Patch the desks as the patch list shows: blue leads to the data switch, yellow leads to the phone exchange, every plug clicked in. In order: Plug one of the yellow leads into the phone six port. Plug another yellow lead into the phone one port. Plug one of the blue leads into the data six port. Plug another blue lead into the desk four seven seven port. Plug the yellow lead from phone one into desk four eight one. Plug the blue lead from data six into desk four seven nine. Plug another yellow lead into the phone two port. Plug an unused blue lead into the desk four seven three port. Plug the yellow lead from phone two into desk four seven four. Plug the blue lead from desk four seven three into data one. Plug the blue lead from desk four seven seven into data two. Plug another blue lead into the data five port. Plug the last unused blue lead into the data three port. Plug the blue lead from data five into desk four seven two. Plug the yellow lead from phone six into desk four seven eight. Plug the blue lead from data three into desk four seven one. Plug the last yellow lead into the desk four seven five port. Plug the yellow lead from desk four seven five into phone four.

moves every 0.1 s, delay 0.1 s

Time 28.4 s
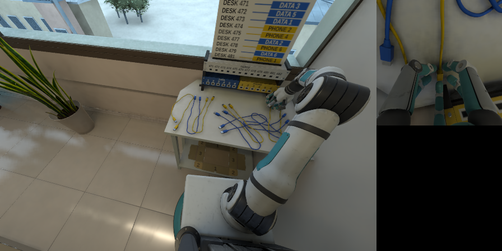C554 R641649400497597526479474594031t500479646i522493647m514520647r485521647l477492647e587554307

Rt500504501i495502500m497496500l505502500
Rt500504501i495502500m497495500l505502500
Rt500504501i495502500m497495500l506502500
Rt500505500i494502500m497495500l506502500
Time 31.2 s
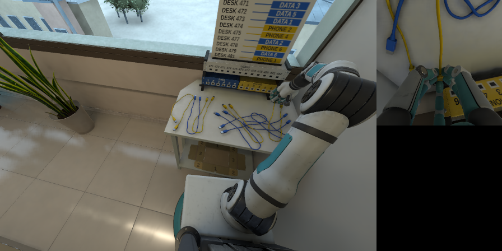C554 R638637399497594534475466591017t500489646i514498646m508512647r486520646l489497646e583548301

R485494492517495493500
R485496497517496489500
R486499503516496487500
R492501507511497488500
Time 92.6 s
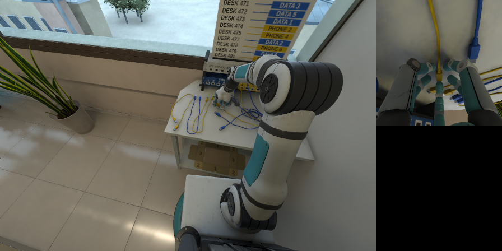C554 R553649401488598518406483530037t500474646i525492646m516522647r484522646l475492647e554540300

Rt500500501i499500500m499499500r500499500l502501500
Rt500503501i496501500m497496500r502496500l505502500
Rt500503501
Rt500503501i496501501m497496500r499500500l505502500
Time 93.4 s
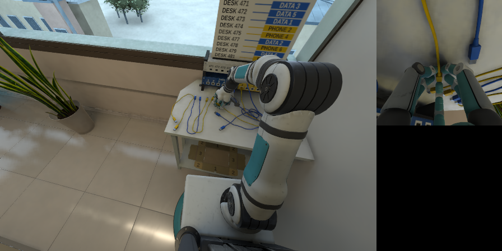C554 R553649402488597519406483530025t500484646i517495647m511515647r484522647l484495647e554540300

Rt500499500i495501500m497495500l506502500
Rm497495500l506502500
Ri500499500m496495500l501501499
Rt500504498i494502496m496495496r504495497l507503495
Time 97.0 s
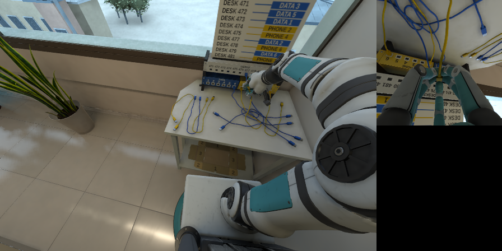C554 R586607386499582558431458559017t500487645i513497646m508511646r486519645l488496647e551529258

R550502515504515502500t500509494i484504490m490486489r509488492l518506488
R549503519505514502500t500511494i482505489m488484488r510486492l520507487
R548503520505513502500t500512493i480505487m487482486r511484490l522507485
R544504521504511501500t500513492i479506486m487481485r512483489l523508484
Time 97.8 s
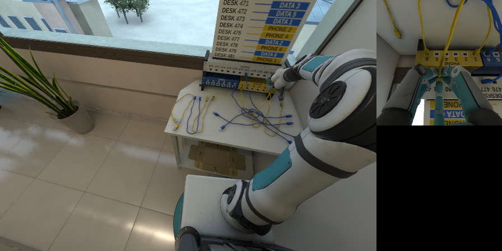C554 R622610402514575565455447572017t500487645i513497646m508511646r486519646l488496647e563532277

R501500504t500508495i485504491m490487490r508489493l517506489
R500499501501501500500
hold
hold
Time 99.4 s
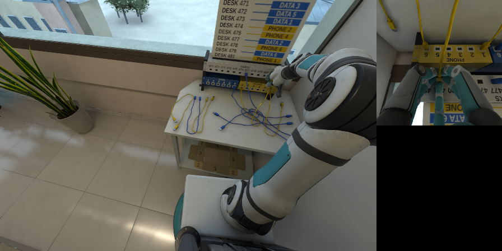C554 R624611410515573566455445571017t500487645i513497646m508511646r486519645l488496647e566535284

R502499506505500499500t500511494i482505489m489485488r509487492l519507487
R502498506505500499500t500513493i480506487m487484487r510486491l521508486
Rt500514492i478507486m486483485r511484490l523509484
hold
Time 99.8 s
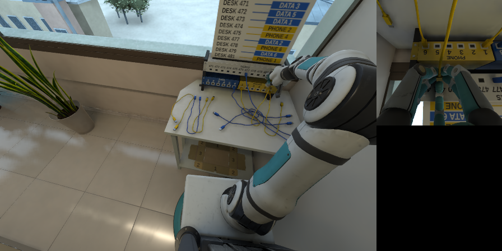C554 R624611412516569570455442567017t500486645i513496646m509510646r487519645l489495647e566535284

hold
R501494502502500499500t500512493i481506488m487485487r510486491l520508486
R501491501503500499500t500511494i482506489m488486489r508488493l518507488
R501488500t500510495i484505490m489487490r508489493l517507489
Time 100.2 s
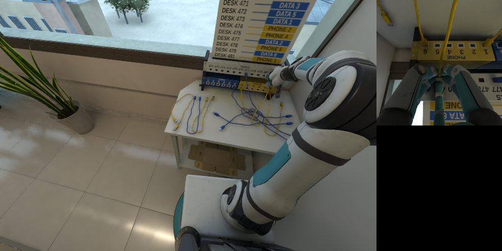C554 R624610412516568571454441567017t500486645i513496646m508509646r487518645l489495647e566534284

R501487501t500509495i485505491m490488491r507490494l516507490
R502489503m490488491l516506490
R502494506t500507496i486504493m491488491r501499500l515506490
R503495509i487504493m491489491
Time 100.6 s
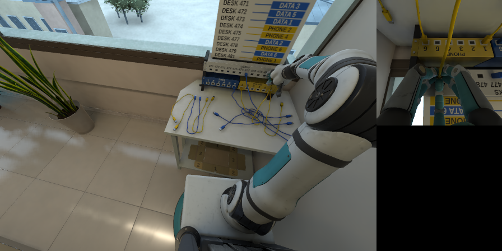C554 R624608412516568572454441566010t500487645i512496645m509510647r493510640l488495647e566534283

R503496511
R503496511
R503495510t500507497i488505494m491491493r499501501l514506492
Ri487505493m491490492r499501500l514506491
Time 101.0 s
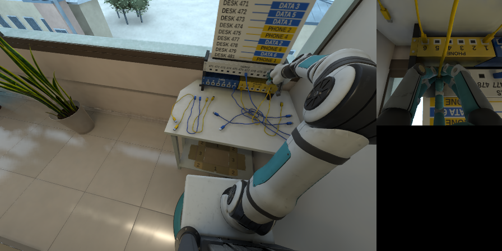C554 R624608414515568571454441567010t500486645i513495646m509509646r493510641l489494647e566535285

Rt500506497i490504495m493493494r498503501l511506493
Rt500504498i492504496m494495496r497505502l508505494
hold
R503497508m494496496r498502502l508505495
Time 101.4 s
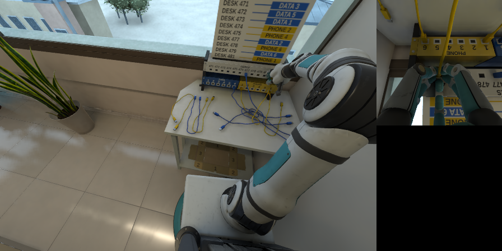C554 R624608414516569571454441567014t500485646i514494646m509509646r490514642l489494647e567535285

R502498504t500502499i496503498m496499498r498502502l504504497
R500499500t500497500i502501499m500504499r498502503l497502498
R500500499t500494501i506499500m503508500r498503503l492500499
R500498498t500494501i507499501m504508500l492499499
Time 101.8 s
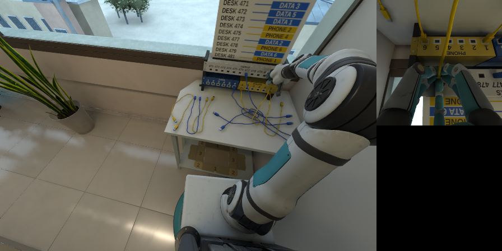C554 R624608413516568572454441566017t500484645i514494645m509511646r489516645l486494646e566534284

R498494491t500495501i507499502m503506501r498502502l493499501
R496488482501500499500t500498501i503500501m501502501r498502502l497499501
R494481469499497496500r499501501
R490478458496493492500t500498500i502499500m501502500r499502500l498499500
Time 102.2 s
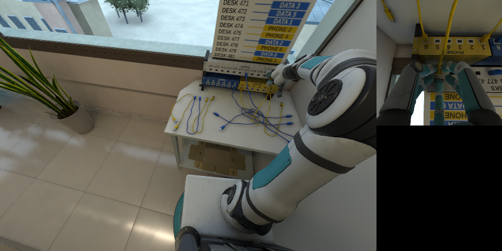C554 R623605408517567573453441565028t500478647i521493647m513518647r487518647l479493647e564533280

R480485452492484487500t500495500i505498500m503504500r497504500l495499500
R471496452487476484500
R464508461484470484500l497499500
R460517471482466485500
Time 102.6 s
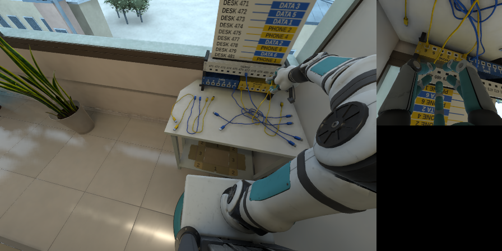C554 R613600388512573567427461556036t500473647i525492647m515521647r485521647l475492647e555529264

R459522477482464486500
R460522480483463487500
R462520481484463488500
R463520482484462490500
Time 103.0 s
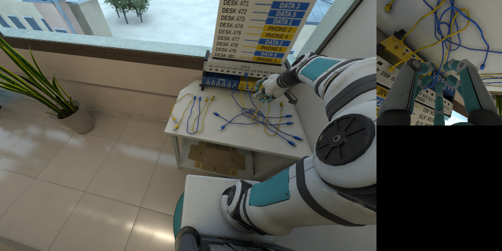C554 R595610378498587549402489515038t500473647i526492647m515521647r484522647l475492646e552529260

R464520482485462492500
R464519483485462493500
R463519482485461494500
R463520482485461496500
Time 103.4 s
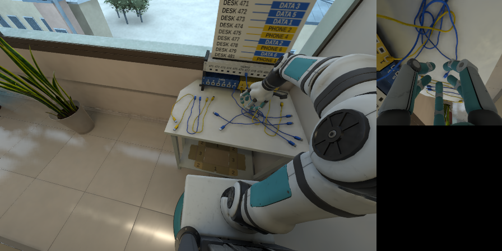C554 R579619370489596524408499461038t500473647i526492647m515521647r484522647l475492646e553529263

R462520482485461498500
R462521482485462499500
R464523483485465500500
R469523485486471501500
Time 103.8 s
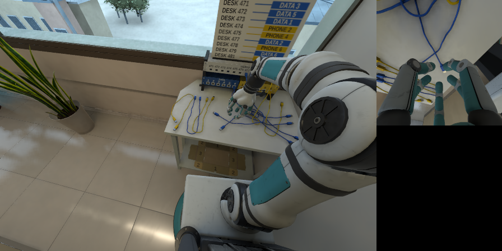C554 R563628362487599494444488418038t500473647i526492647m515521647r484522647l475492646e553530270

R480520490489480502500
R491515495493488501500
R497508498496495501500
R499503498
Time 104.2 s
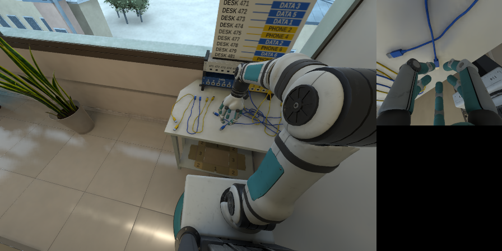C554 R555636358490597477468475409038t500473647i526492647m515521647r484522647l475492646e553532280

hold
R501499499500500500500
hold
hold
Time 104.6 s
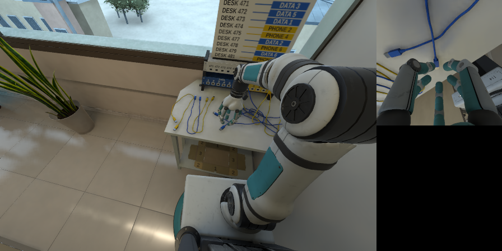C554 R555636357490596476468474409038t500473647i526492647m515521647r484522647l475492646e553532281

hold
R500509498
R499519497
R499523497
R500521497
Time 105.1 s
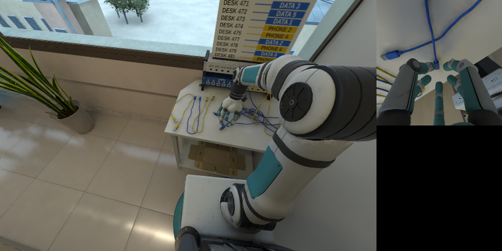C554 R555641357490596476468473409038t500473647i526492647m515521647r484522647l475492646e553533283

R500517498
R501513499
R501508499
R501505499
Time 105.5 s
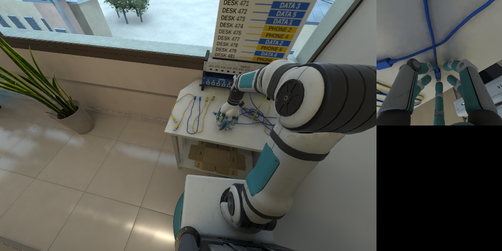C554 R554649357490596475468473409037t500474647i526492647m515521647r484522647l475492646e553534286

R500505498
Rt500501501i496501500m498497500r503496499l503501500
Rt500502501i495502500m497496500r504495499l504502500
Rt500502501i495502500m497496500r501499499l505502500
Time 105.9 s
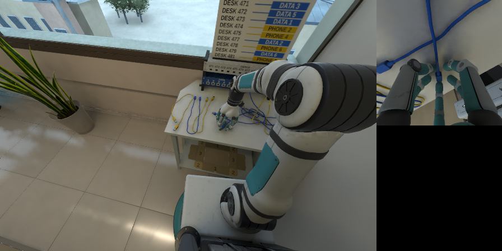C554 R554649357490597477468474409035t500477645i525492647m515521647r484522647l475492647e553534287

Rt500502502i495502500m497495500l505501500
Rt500502501i495502500m497495500l505501500
Rt500502501i495502500m497495500l505501500
Rt500496501i494502500m496495500r499500500l505502500
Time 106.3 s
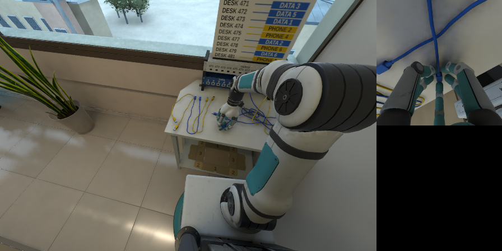C554 R554649357490597476468474409027t500482645i519494647m512516647r484522646l481494647e553534287

Ri494502499m496495499l505502499
Ri494502499m496495499l505502499
R501502498i499500499m499499499l505502500
Rt500500501i494502497m496495497r502496499l504501498
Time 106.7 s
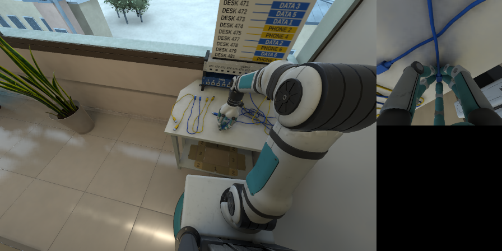C554 R554650357489596476468474409024t500482645i514496647m508511647r484523646l486495647e553534287

Rt500506498i486504492m491488492r508489495l512504492
Rt500512494i478507486m487482486r513483490l519507486
Rt500513493i477508484m486481484r513482489l522508485
R501501499m486481484
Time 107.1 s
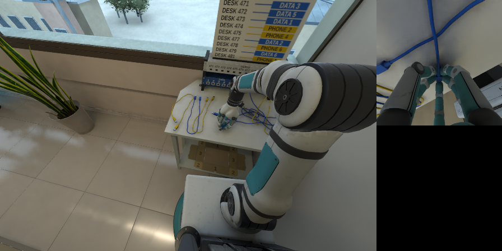C554 R554650357489596476469474409019t500484645i513496647m508510647r487520644l487495646e553534287

R501500499
R501497499
R501494499
R500490499
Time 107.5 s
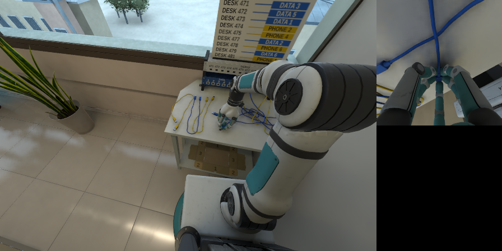C554 R554649357489596475468473409017t500485644i512496646m507510646r486519644l488495646e553534287

R500487499
R501485499
R501483499
R501487499
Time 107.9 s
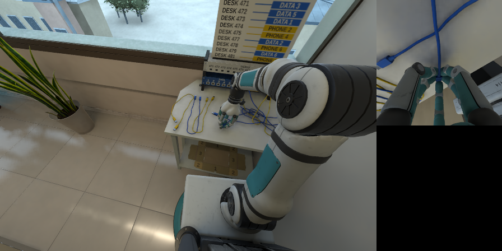C554 R554644357490596476468474409017t500485644i512497646m507510646r486519645l488495646e553533284

R500493499
hold
hold
hold
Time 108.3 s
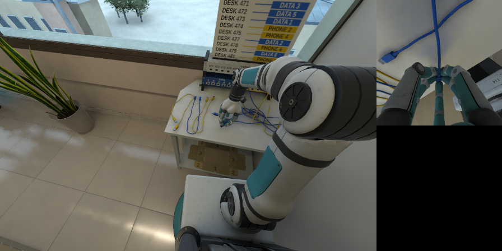C554 R554641357490596476468474409017t500485644i512497646m507510646r486519645l488495646e553533282

R503493501502502500500
R506485503505505499500
R514477509510514498500
R522473516513523497500
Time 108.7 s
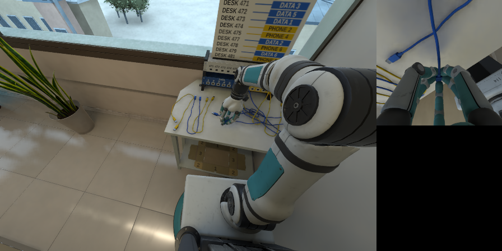C554 R556637358489598481463479410017t500485644i512497646m507510646r486519645l488495646e553532280

R527472520514530497500
R529473522515535498500
R529473522515536499500
R527474521515536501500
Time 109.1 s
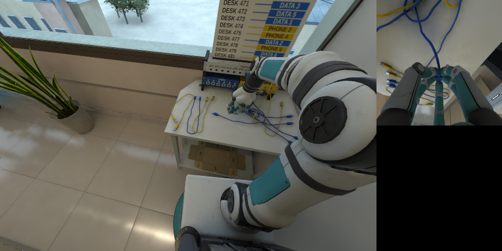C554 R567626368490599507425498434017t500485644i512497646m507510646r486519645l488495646e553530271

R526476521515537503500
R526476520514537504500
R526476521514536506500
R526476521515535508500
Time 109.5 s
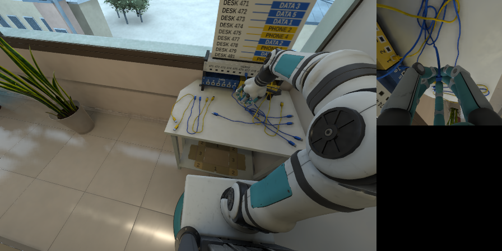C554 R579615378497595532401502483017t500485644i512497646m507510646r486519645l488495646e553529265

R526476520515535509500
R526476521516535511500
R527475522516534512500
R528477524516533513500
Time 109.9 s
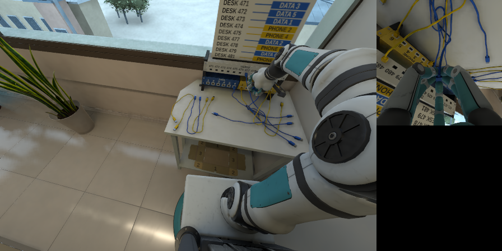C554 R590605388505585552407485533017t500485644i512497646m507510646r486519645l488495646e553529262

R529486529515532515500
R528498533514530517500
R520515532509525516500
R511526527505519514500
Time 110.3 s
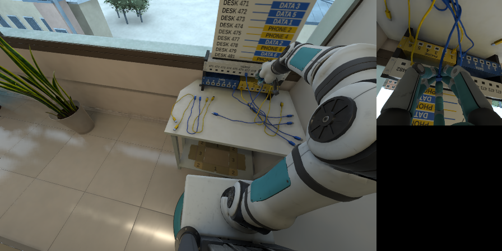C554 R602600402514575564437457564017t500485644i512497646m507510646r486519645l488495646e555530268

R505525518503513510500
R502516510502507506500
R501507504501503503500
hold
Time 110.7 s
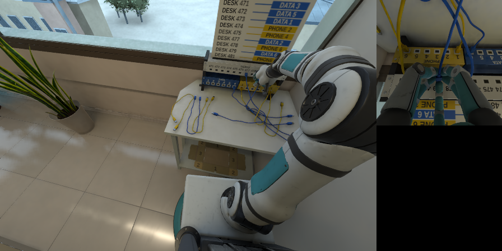C554 R604610409514575565455447572017t500486644i512497646m507510646r486519645l488495646e559532278

R500500499
hold
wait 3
R501499503501500500500
R502499507
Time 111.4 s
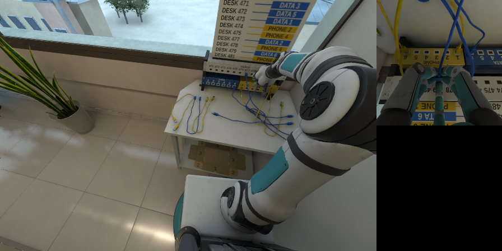C554 R604610409514575565455447572017t500486644i512497646m507510646r486519645l488495646e559532279

R503499508
R502499508
R502499507
R502499507501500500500
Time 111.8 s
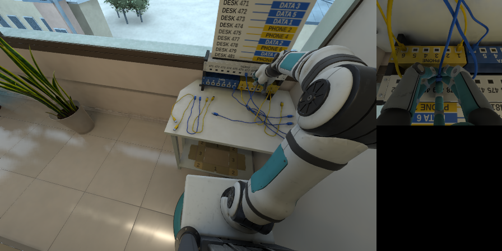C554 R605610413514575565455446571017t500486644i512497646m507510646r486519645l488495646e561533282

R502500506503500500500
R502499506504500499500
R503499506505500499500
R502498507505500499500
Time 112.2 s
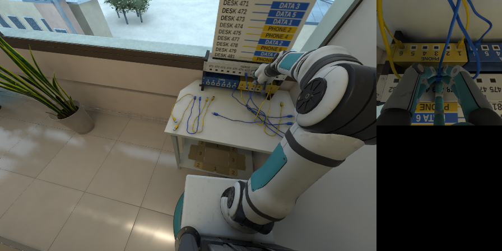C554 R606610415515573567455444570017t500485644i512496646m507509646r486518644l488494646e561533284

hold
R502497506502501499500
hold
hold
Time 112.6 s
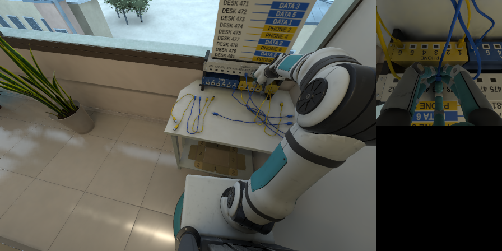C554 R606610416515570570455442568016t500484645i513495646m507508646r487517644l488493646e561533283

hold
R502494505502500499500
R502491504503500499500t500511494i479508487m487485487r509489492l518509487
R502488504t500509495i481507489m489486489r508490494l516509489
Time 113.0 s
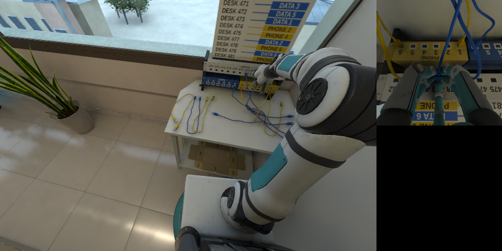C554 R605610416515570570455442568016t500484645i513495646m507508646r487517644l488493646e561533282

R502487504t500508496i482507490m489487490r508491494l515509490
R503489506i483507490m490488490r504496497
R504494507t500506497i485505491m491487491r500500501l515507491
R504495509i485505492r500501501l514507491
